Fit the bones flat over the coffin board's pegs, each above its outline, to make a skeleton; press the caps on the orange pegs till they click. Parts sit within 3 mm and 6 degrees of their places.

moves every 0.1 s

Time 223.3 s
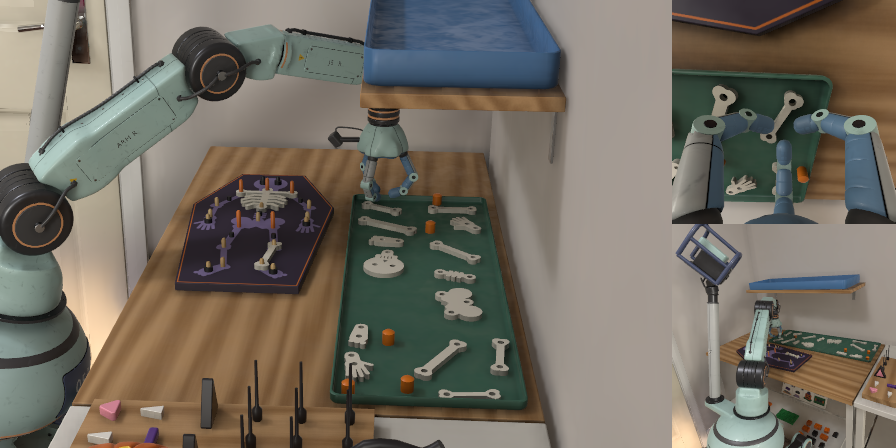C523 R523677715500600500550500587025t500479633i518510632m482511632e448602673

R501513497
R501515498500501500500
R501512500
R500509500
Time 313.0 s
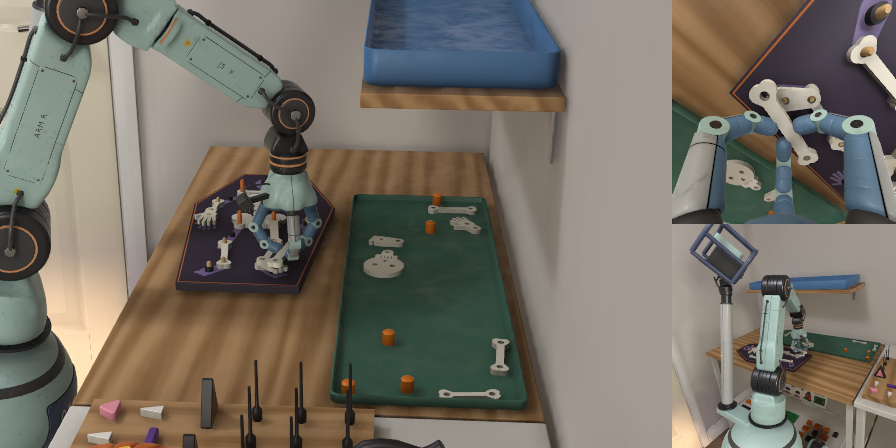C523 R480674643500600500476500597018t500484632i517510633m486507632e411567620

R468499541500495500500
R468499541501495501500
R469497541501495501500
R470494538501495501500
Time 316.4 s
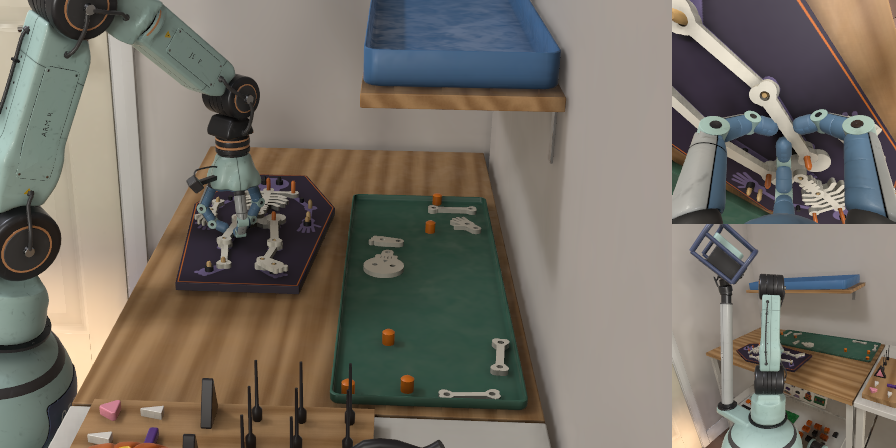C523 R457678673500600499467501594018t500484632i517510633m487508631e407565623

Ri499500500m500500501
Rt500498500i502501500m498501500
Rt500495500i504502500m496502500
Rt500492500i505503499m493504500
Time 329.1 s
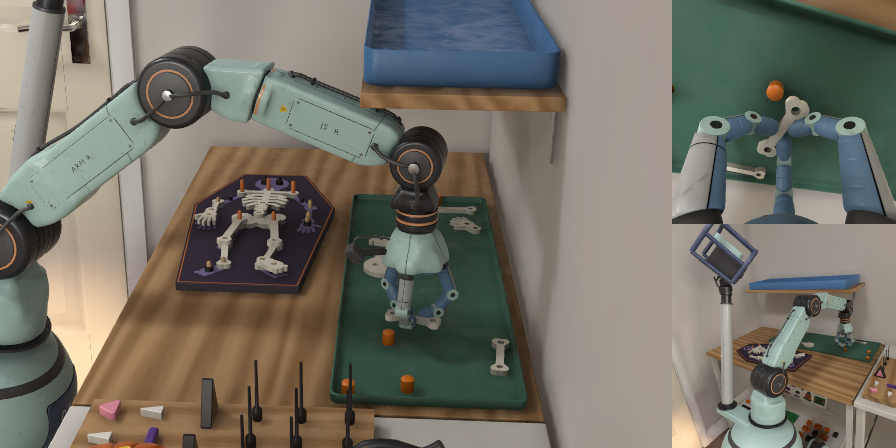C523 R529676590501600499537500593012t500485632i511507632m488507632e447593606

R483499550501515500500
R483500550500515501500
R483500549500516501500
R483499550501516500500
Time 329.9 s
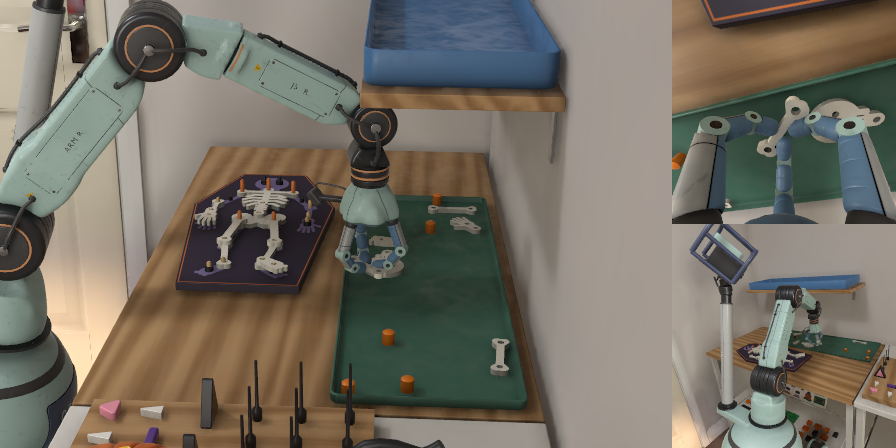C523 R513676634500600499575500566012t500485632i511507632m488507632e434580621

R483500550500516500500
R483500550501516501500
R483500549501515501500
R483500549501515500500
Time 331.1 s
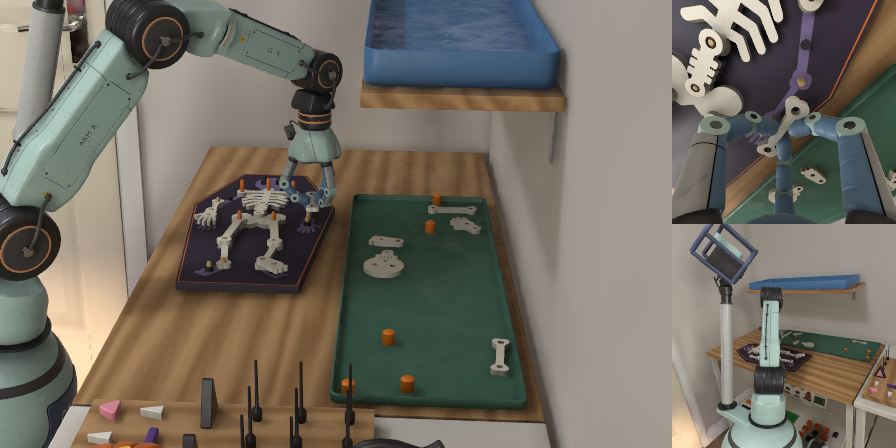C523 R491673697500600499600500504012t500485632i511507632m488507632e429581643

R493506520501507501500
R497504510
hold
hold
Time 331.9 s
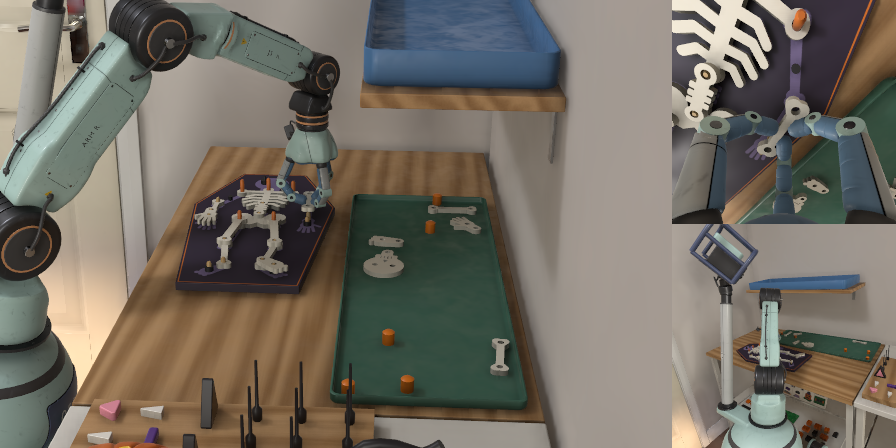C523 R490675701499600500600501499012t500485632i511507632m488507632e430582646

R501503500
R500506500
R500508499
R500509500
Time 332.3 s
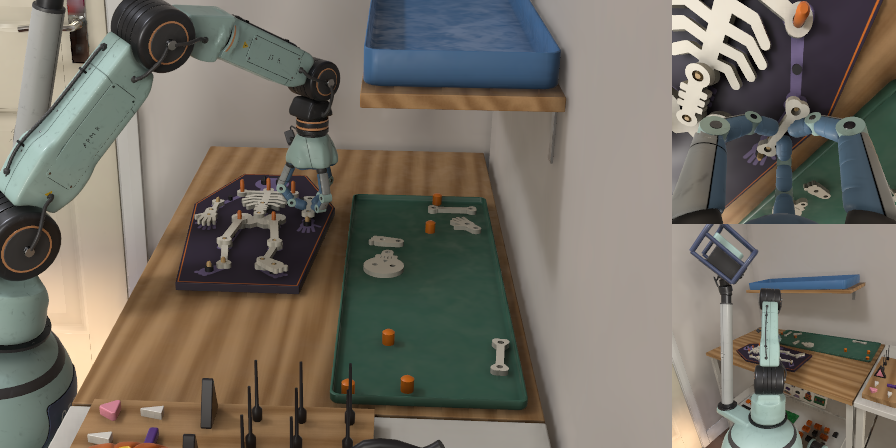C523 R490678700499600500600501499012t500485632i511507632m488507632e431583646

R500509500
hold
R500502500
hold
hold
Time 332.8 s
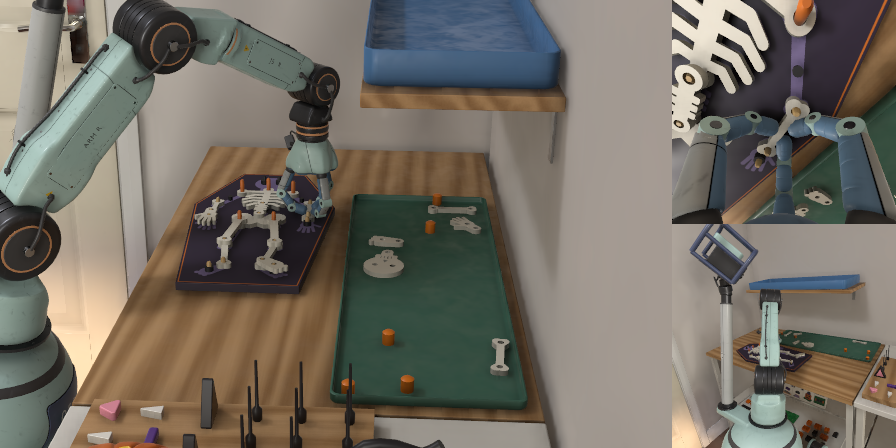C523 R490680701499600500600501499012t500485632i511507632m488507632e431584647

Ri500499500m500499500
Rt500501500
Rt500499500i501501500m499501500
Rt500497500i503502500m497502500
Rt500497500
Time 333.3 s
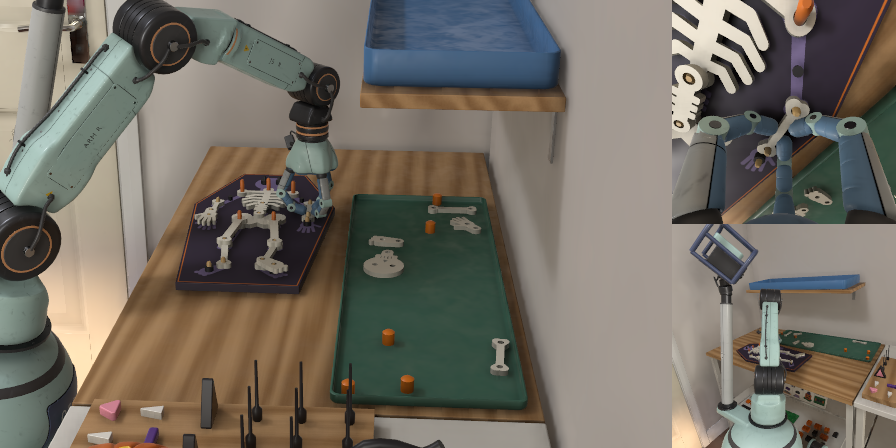C523 R490680701499600500600501499015t500483633i512508632m487508632e431584647

hold
Ri502501500m498501500
hold
R500499500
R500496500i501500500m499500500
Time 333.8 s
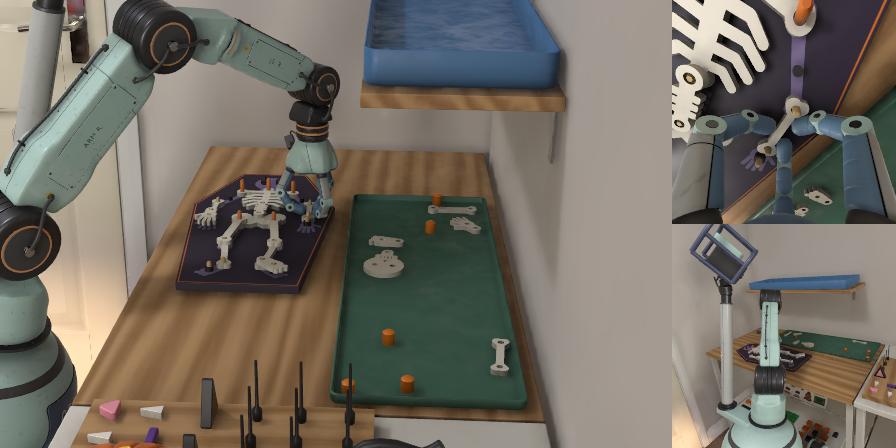C523 R490680701499600500600501499021t500481633i515509632m484509632e431584647

R501491500
R502486499500501499500
R504483497500504500500t500495500i505502500m496502500
R513488491500512500500
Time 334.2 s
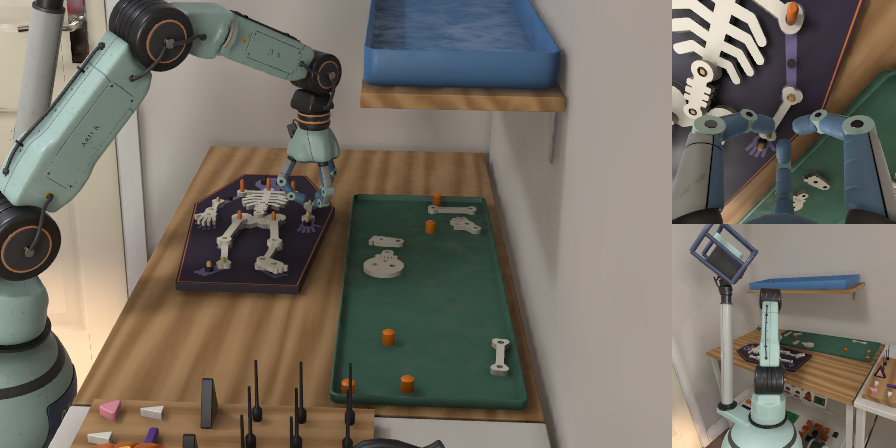C523 R491674700499600500600501494026t500479633i518510632m482510632e430582646

R522496484500519500500
R527503480500524500500t500499500m498501500
R529506479500526500500
R530508479499527500500
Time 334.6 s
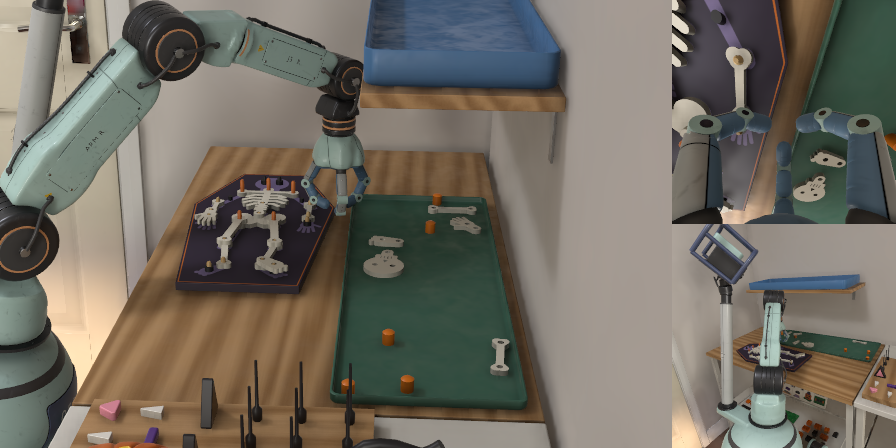C523 R504675691499600501591501458031t500476633i520511632m480512633e435586644

R529508480499526500500
R529505480500526499500
R529501479500526499500
R528500479500526500500
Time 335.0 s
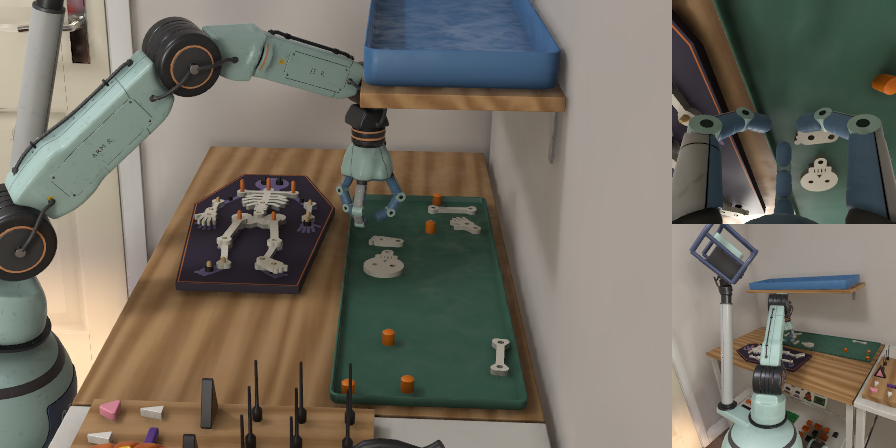C523 R517677682500600501567501426031t500476633i521511632m480512633e442591643

R529501479499526500500
R528500480499525499500
R525500482500522499500
R520500486500517500500
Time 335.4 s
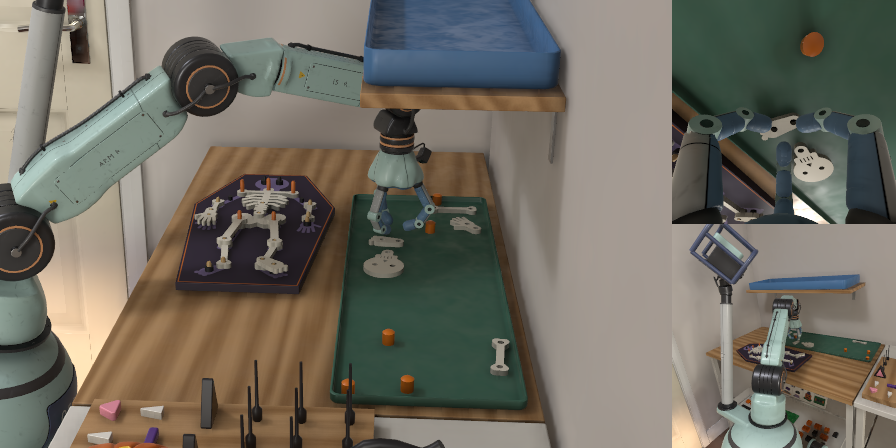C523 R528677674500600500537501407031t500476633i521511632m480512633e449599641

R514500491500512500500
R506500496500506499500
hold
R500500500499500500500
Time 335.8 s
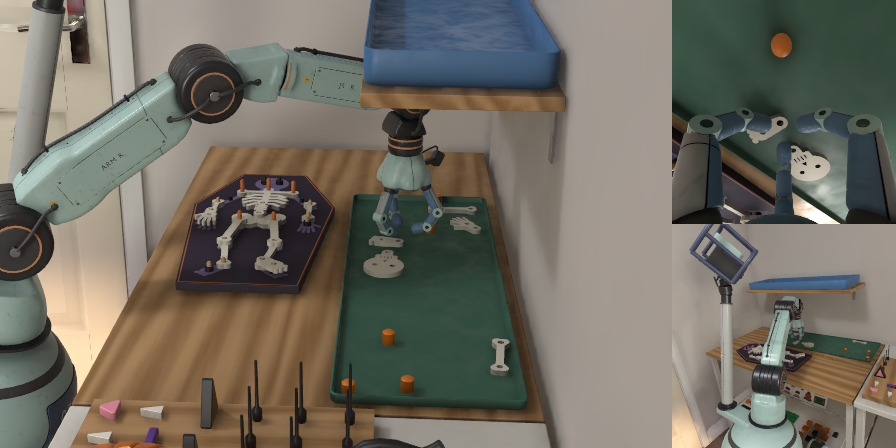C523 R531677672500600500529500404031t500476633i521511632m480512633e451601641

hold
R500501500500500500500
R500500500
R500501500
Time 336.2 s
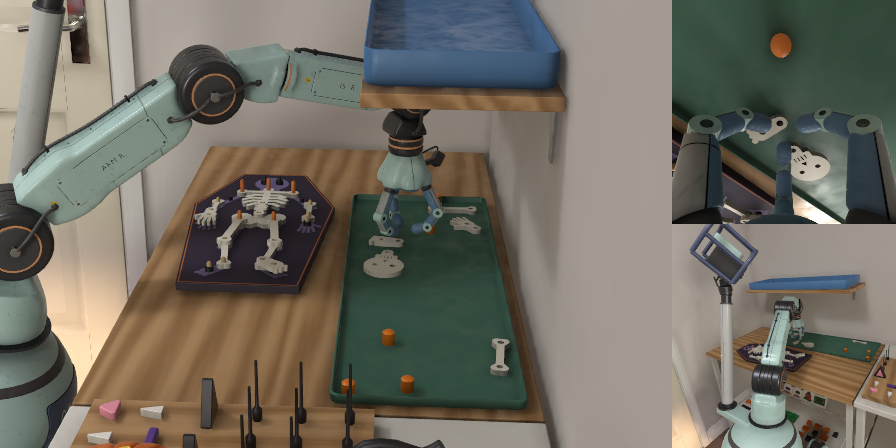C523 R531677672500600500529500404031t500476633i521511632m480512633e451602641

R499507501500499500500
R498514501
R498515501500499500500
R499513501
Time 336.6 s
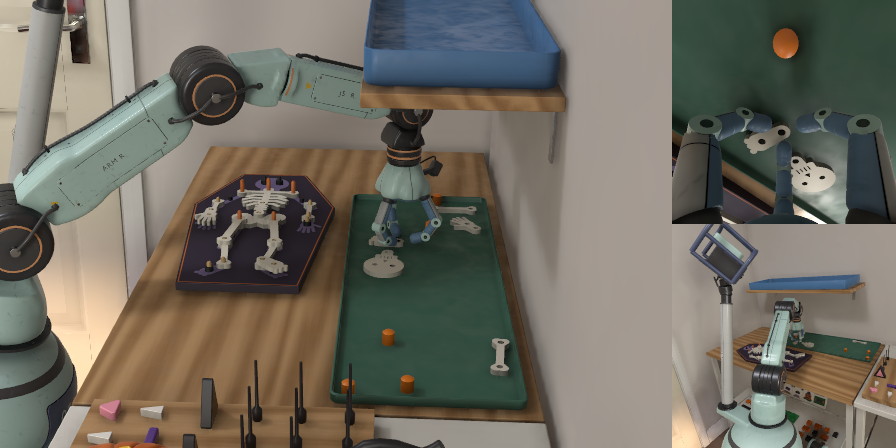C523 R530682672500600500530500405031t500476633i521511632m480512633e451602641

R500509500
R501505500
hold
R500503500
Rt500505501i496498501m504498501
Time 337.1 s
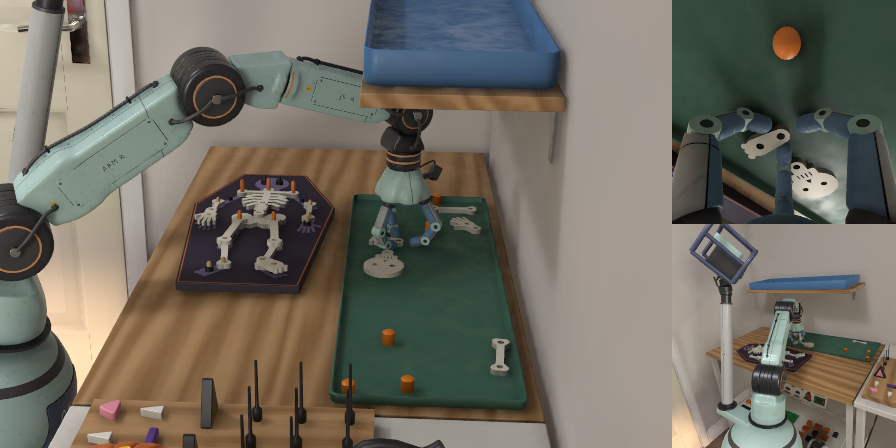C523 R530684673500600500530500405031t500477632i520511632m480511632e451603641

hold
hold
Rt500498500i496498500m499500500
Rt500500499i499499499m502498499
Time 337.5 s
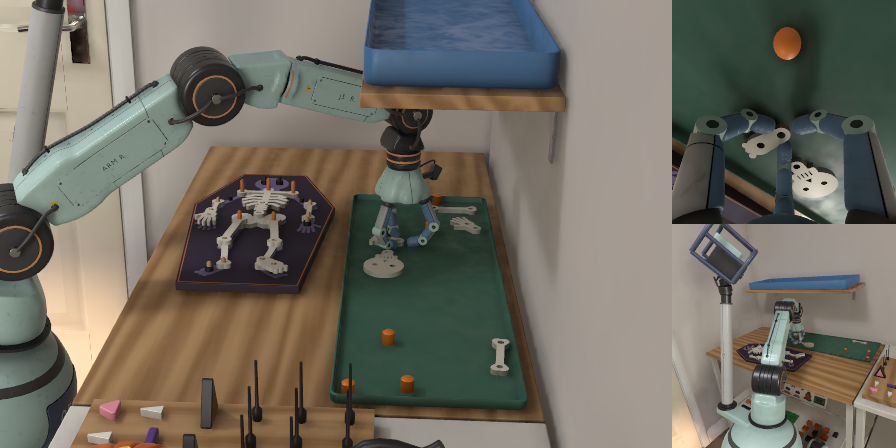C523 R530683673500600500530500405024t500480633i516509633m482511633e451603641

Ri500500499
Rt500502500m503498499
Ri499500500
hold
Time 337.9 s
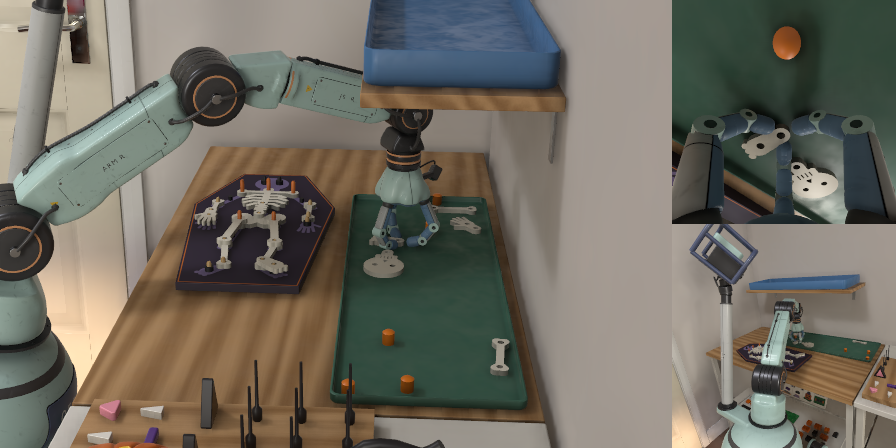C523 R530684673500600500530500405023t500480632i516509632m482511632e451603641

hold
hold
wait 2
R500498499
R500494500500499500500
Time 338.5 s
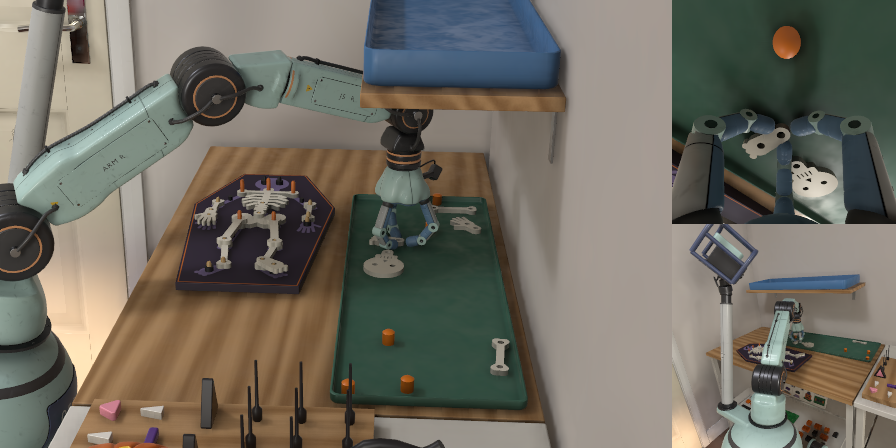C523 R530683672500600500531500405022t500480633i515508632m483511632e451603641

R500489504502497500500
R500486509503493500500
R500488518506487499500
R499492526509481498500
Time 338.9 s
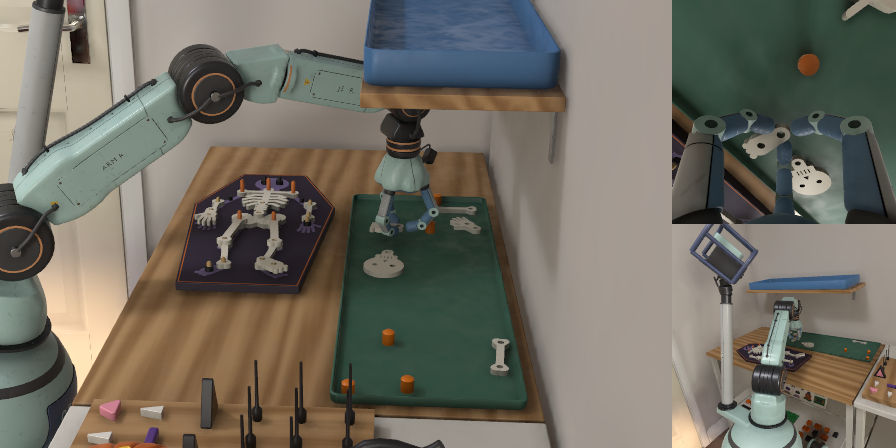C523 R530678679500600507545506411022t500480633i515509632m483511632e451602641

R498495530510477498500
R499496532511476497500
R499498532512476495500
R499499532512477494500
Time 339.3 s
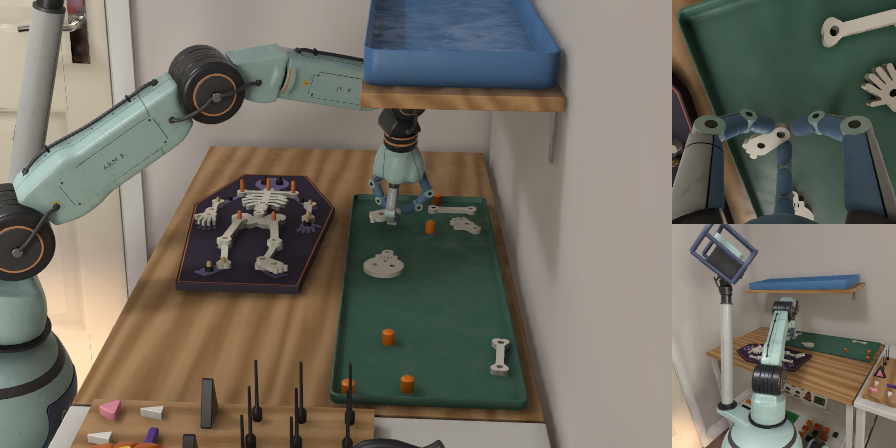C523 R529676693501597524574515435022t500480633i515509632m483511632e451602643

R499500533511476493500
R499501532511477492500
R499500532511478491500
R499498532511478490500
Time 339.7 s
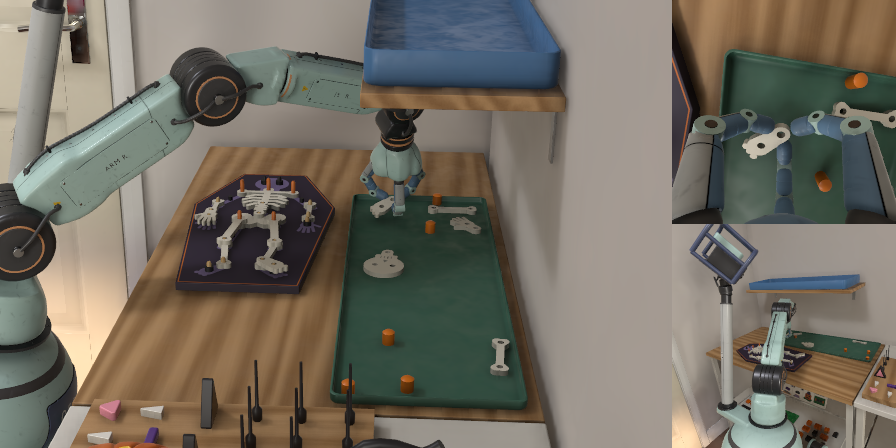C523 R529676706501593537592514462022t500480633i515509632m483511632e451604646

R499495532511478489500
R498492532512478488500
R498490533512478487500
R499490532511479486500m501497499
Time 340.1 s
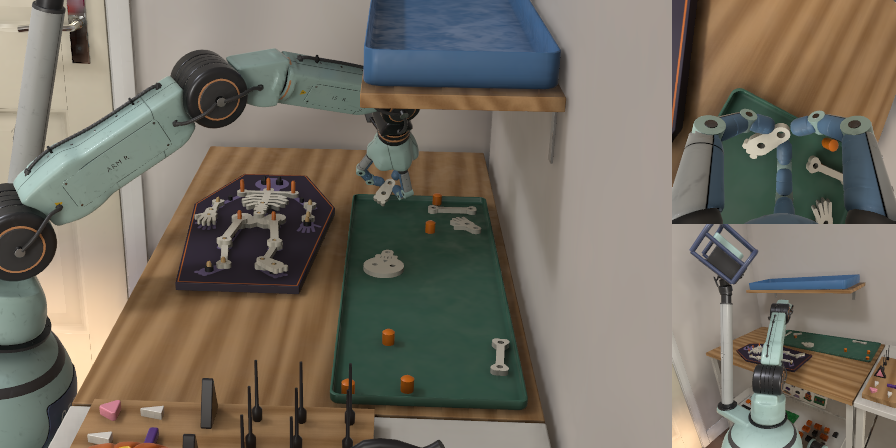C523 R528672723502584555600497500022t500480633i515509632m483511632e451606648

R499491532510481485500
R499491532510481484500
R499494531510482483500
R499499529510485485500
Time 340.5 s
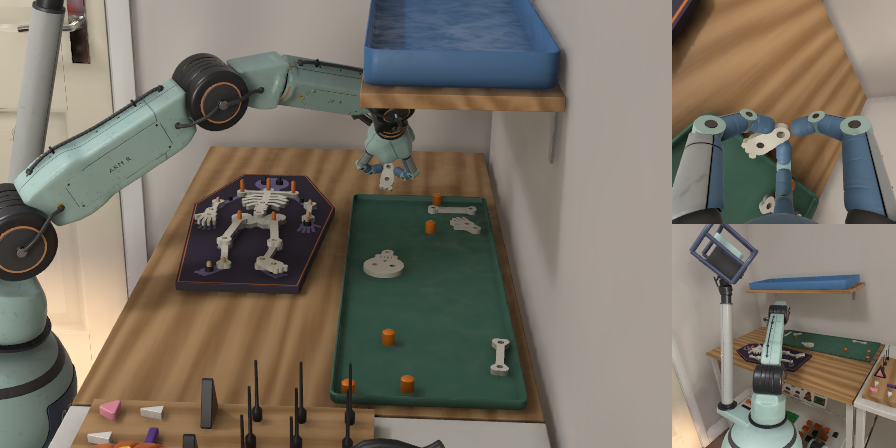C523 R527669737504574567593472525022t500480633i515509632m482510633e451608652

R499508519507490490500
R500515507503496495500
R500511502
R500504500
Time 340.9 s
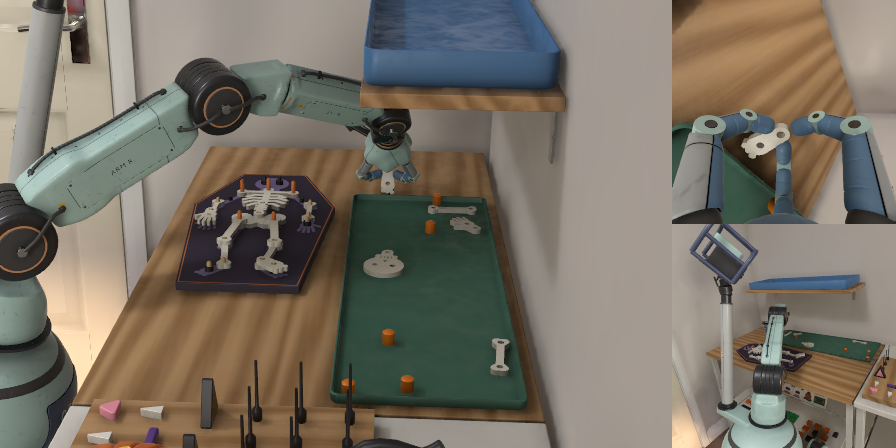C523 R527673741505571571589464530022t500480633i515509632m482510633e451610653

hold
hold
R500499494
R499497487
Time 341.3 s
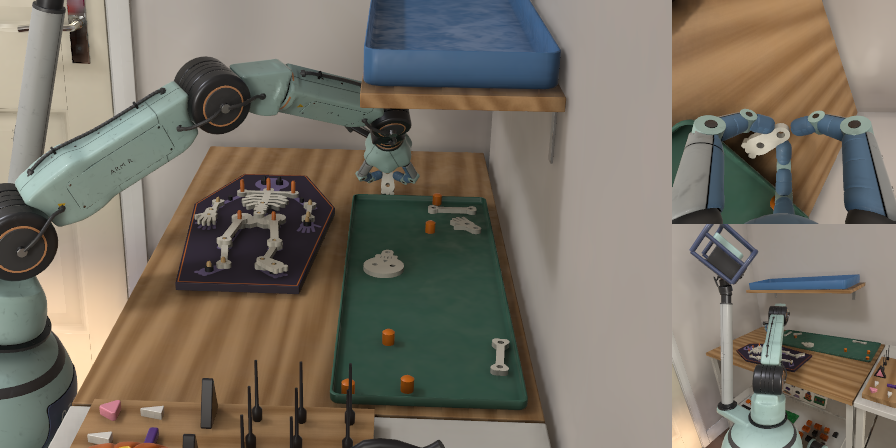C523 R527673739505571571589464530022t500480633i515509632m482510633e451609653

R499493484
R499492484500499501500
R499494483
R499496482499500500500
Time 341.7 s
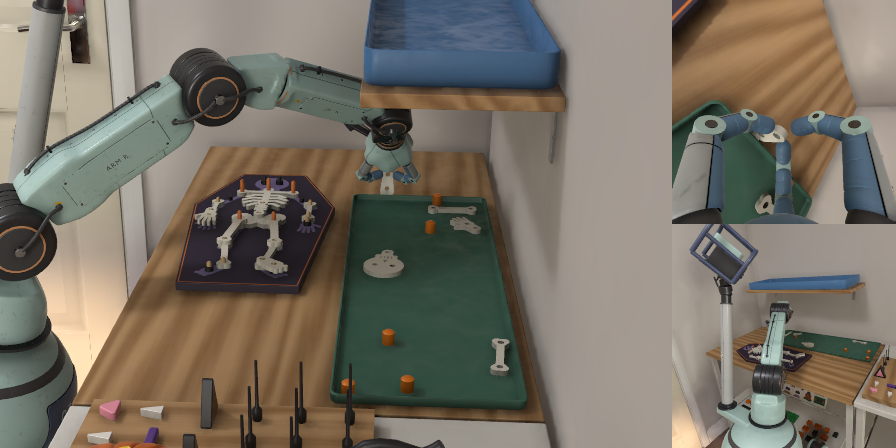C523 R527670731504571571589465530022t500480633i515509632m482510632e450605648

R498499482
R499501482498500500500
R499502481497500500500
R499501482t500502499m502498500
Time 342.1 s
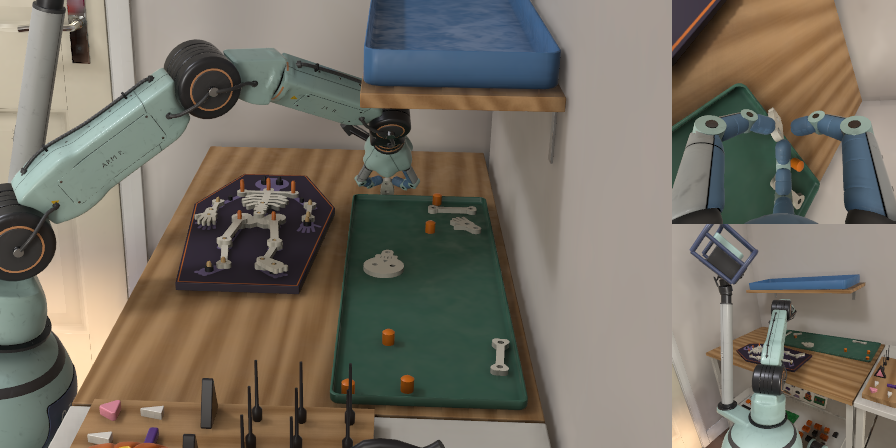C523 R526671723504573569589466531021t500481633i515509632m483509632e449601644

R499502482497500501500
R499502481496500501500
R498502481496500500500t500502499i499499500m503498499
R498501482497500500500m503498498
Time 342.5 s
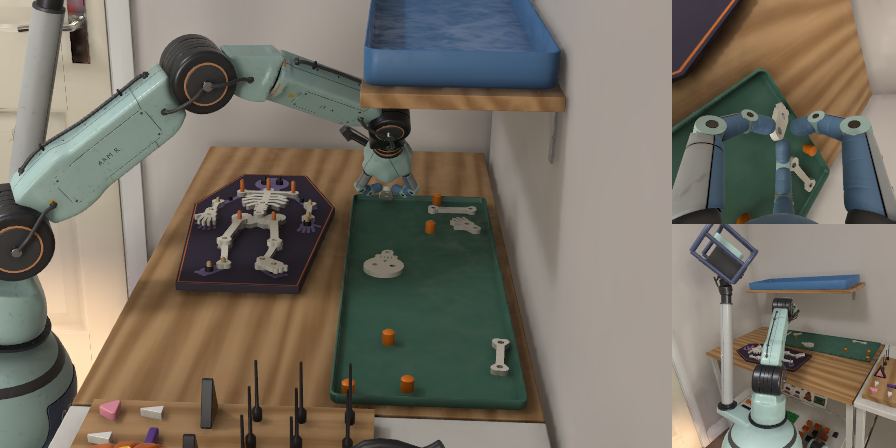C523 R526672715504576565589467532020t500481632i514508632m483509633e448598641

R499501482497500500500
R499502482496500500500
R499505483495500501500
R499507485494500501500
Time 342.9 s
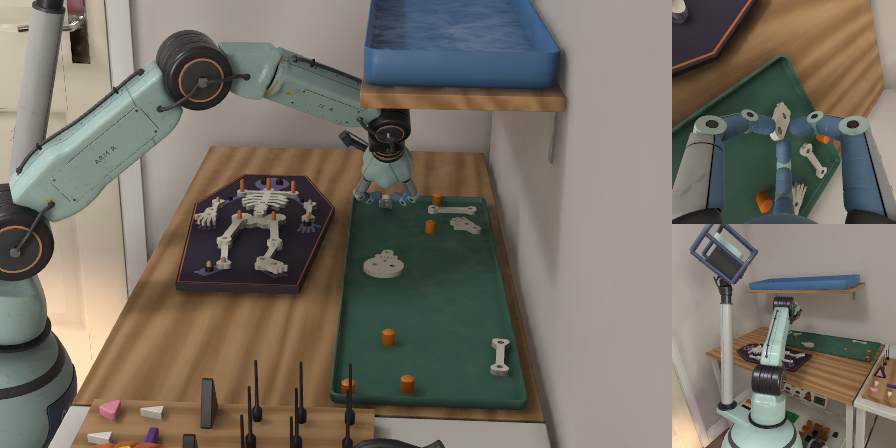C523 R525673707504580560589470534020t500481633i514508632m484509633e447596638

R500511488493500501500
R500515491492500501500
R500516495492500500500
R499515497494500500500
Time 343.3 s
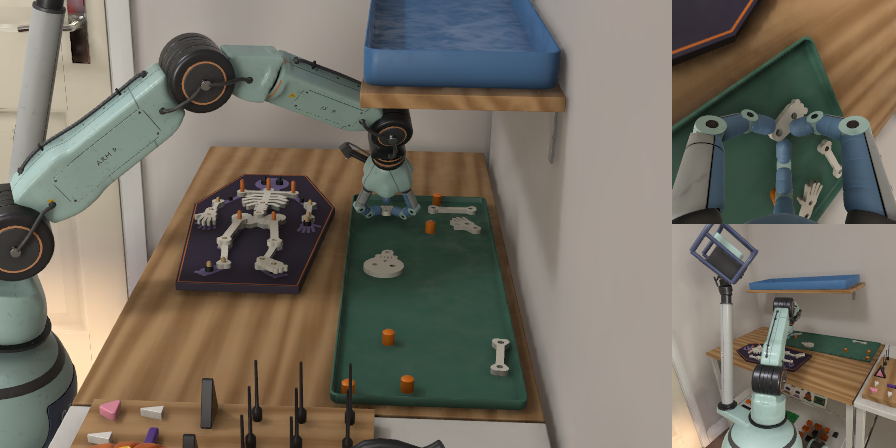C523 R525679703503585552589474537020t500481633i514508631m484509633e448597639

R499509499
hold
R500500500
R500500500
Rm501498499
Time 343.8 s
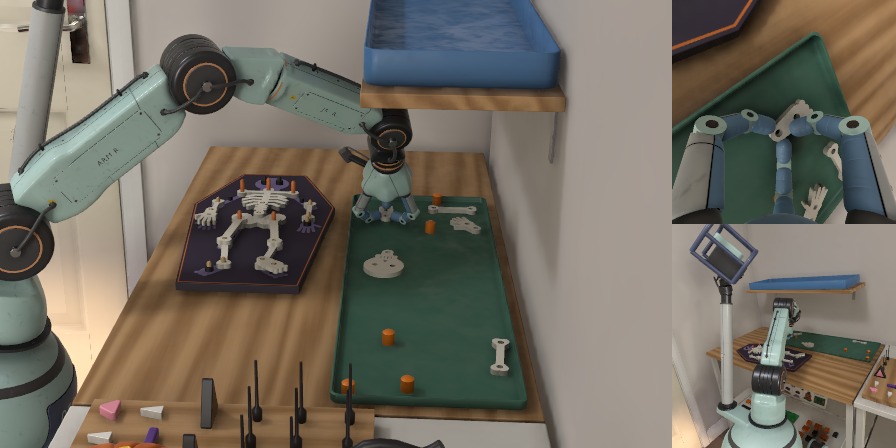C523 R525681703503587550589475538020t500481633i514508631m484509633e448597640

Rt500501500m500499500
Rt500499500i501501500m499501500
Rt500496500i503502500m497502500
Rt500494500i505503500m495503500
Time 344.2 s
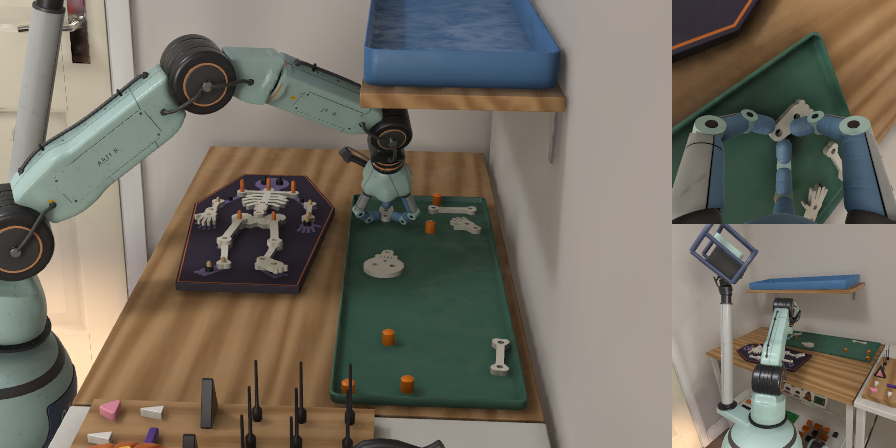C523 R525681703503586550589475538022t500480633i514508631m483510633e448597640

Ri507504501
hold
hold
hold
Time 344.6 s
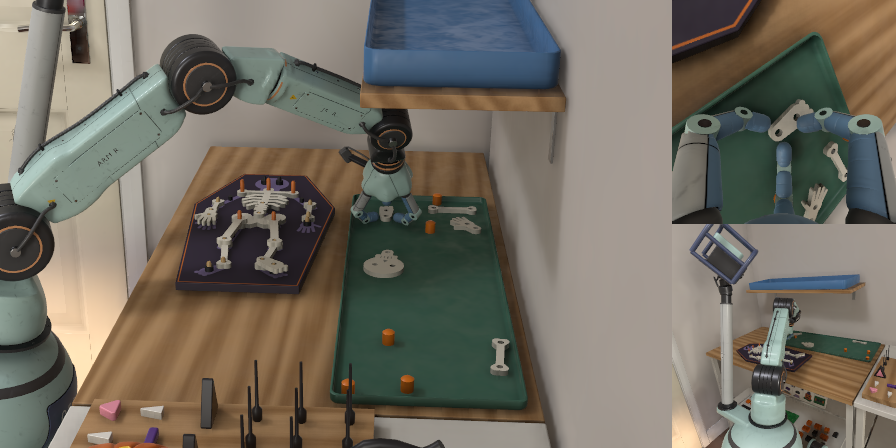C523 R525681703503586550589475538034t500475633i521512632m479512633e448597640

hold
R500499500
R500496500499500500500
R500492501498499500500
R500491503494499500500
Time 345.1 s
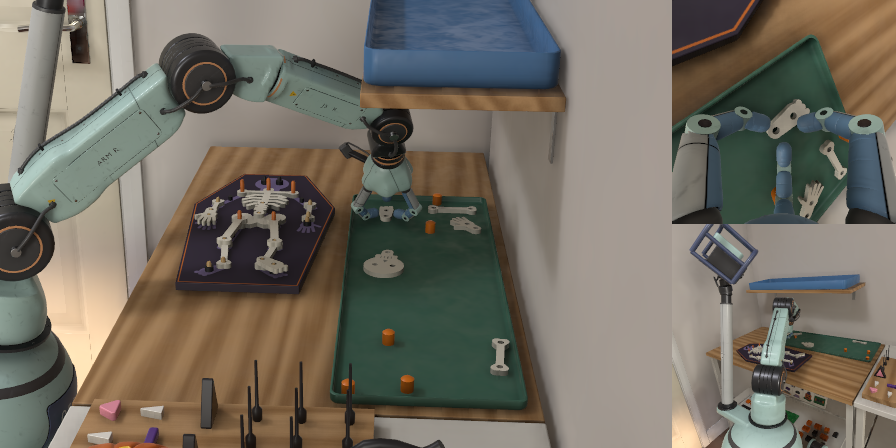C523 R525679703503588548589476539034t500475633i521512632m479513633e448597640

R500492505490499501500t500497500i503502500m498501500
R500494509484499501500
R501497511479498501500t500498500i502501500
R501499512477498501500
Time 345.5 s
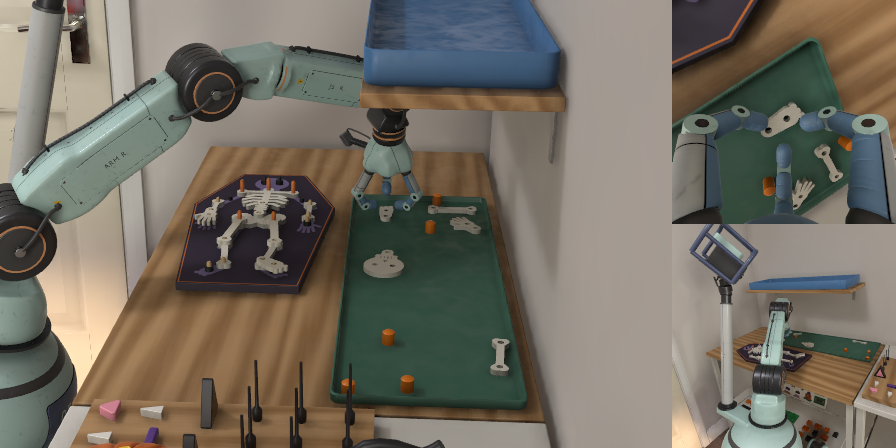C523 R525677707500597524588488546039t500472633i524514632m477513633e449603648

R501500512478498501500
R500500509483499500500
R499501506488499500500
R499500503493499500500
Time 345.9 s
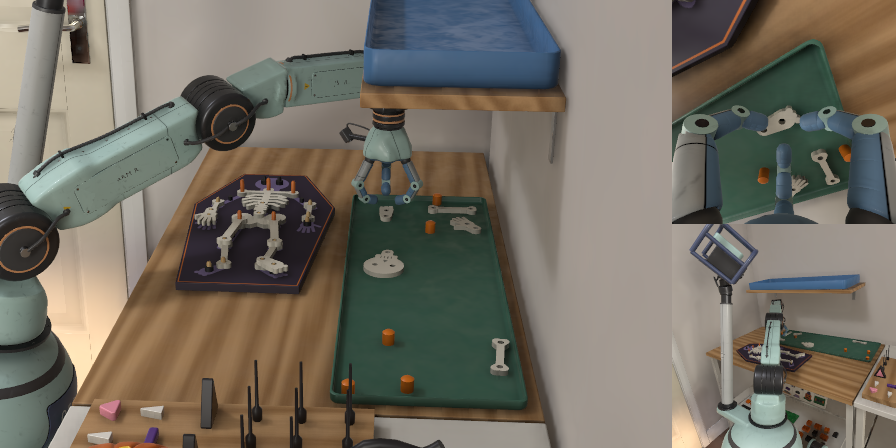C523 R525677709500600501587499549039t500472633i524514632m477513633e452619661

hold
hold
hold
R500507500
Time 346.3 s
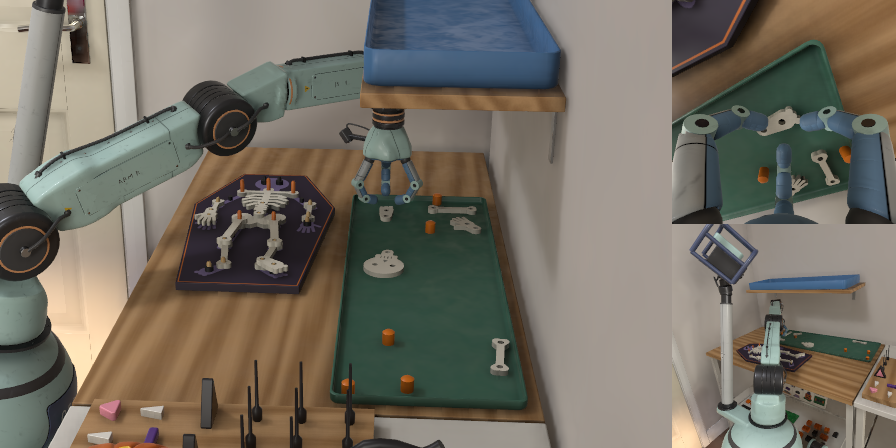C523 R525677709500600500587500549039t500472633i524514632m477513633e452622663

R501514501
R501515501
R500513500
R500509500
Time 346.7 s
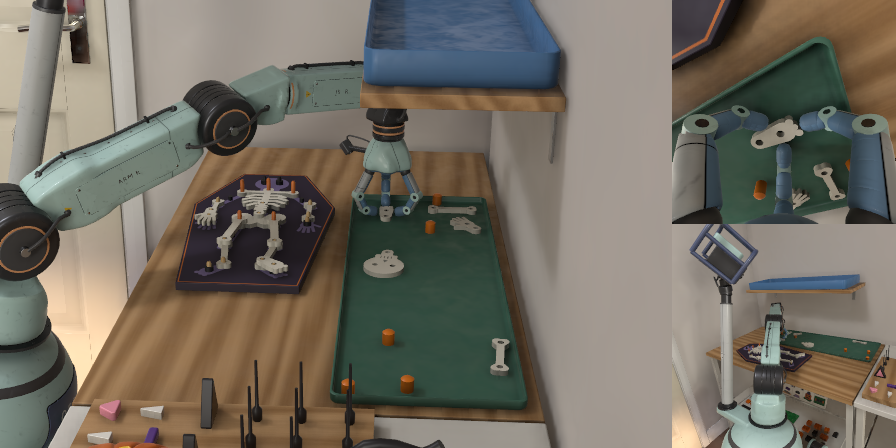C523 R525683710500600500587500549039t500472633i524514632m477513633e453622663

R500506500
hold
Rm499501500
Rt500506500i496498500m504498500
hold
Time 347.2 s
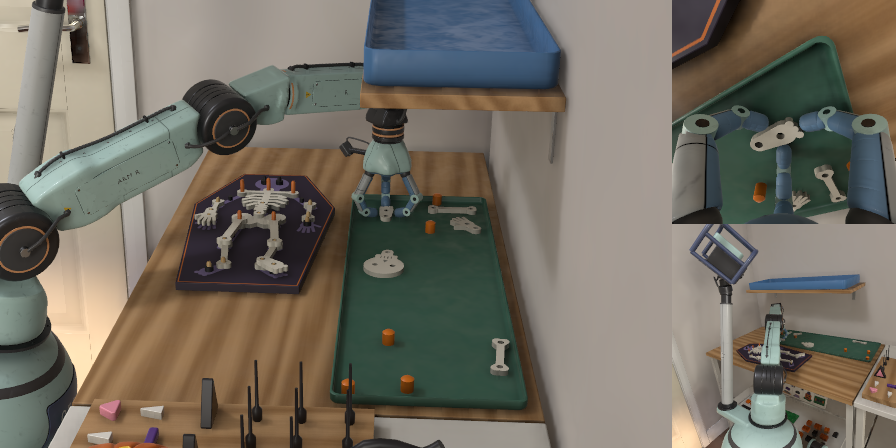C523 R525684710500600500587500549037t500474632i523513632m477513632e452621662

hold
Rt500503501i496498501m504498501
Rt500497500i500500501m500500501
Rt500499499i498499499m502499499
